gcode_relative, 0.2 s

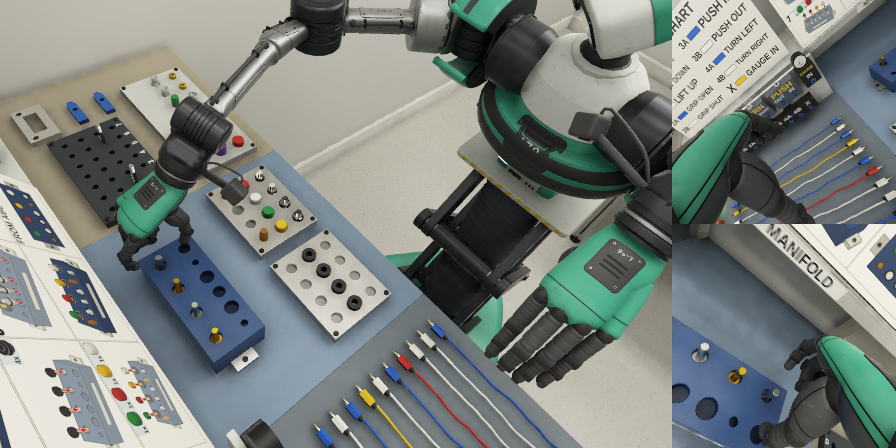R 701 -256 94, 2 -1 -100, 100 1 2, 46, tips 15 4 123, 15 86 122, 6 43 74, -10 40 66, -21 39 60. L 475 181 296, 0 0 -100, -100 0 0, 96, tips 15 12 123, 21 -106 124, 4 -106 125, -13 -107 122, -28 -104 102. Base. Camera 815 157 727, -47 -37 -80, -74 66 13

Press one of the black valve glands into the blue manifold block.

T1 G91 G1 X-15.4 Y17.1 Z5.4 A0.0 B0.0 C0.0 S31.1
T1 M100 (thumb) 1.9 8.8 -11.9
T1 M100 (index) 1.8 -7.7 -7.8
